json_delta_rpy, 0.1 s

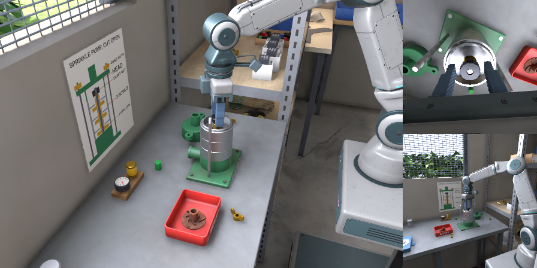R 523 183 166, 0 1 -100, -49 87 0, 44. Base. Camera 303 912 629, 28 -78 -56, -94 -34 1

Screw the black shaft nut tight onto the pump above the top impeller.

{}
